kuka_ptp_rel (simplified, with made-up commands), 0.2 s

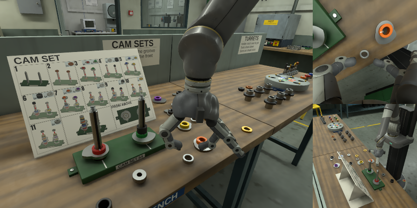R joints -26 20 1 130 -10 36 153, 417 179 47, -1 -1 -100, -70 -71 1, 44, tips 0 -35 158, 30 124 157, 0 32 160, -30 124 157. Torso joints 769. Camera 206 516 362, 65 -63 -43, -68 -73 3

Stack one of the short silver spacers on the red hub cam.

PTP_REL {A1 -0.03, A2 1.04, A3 -0.07, A4 -0.01, A5 0.33, A6 -1.18, A7 0.26}
GRIP(43.7)
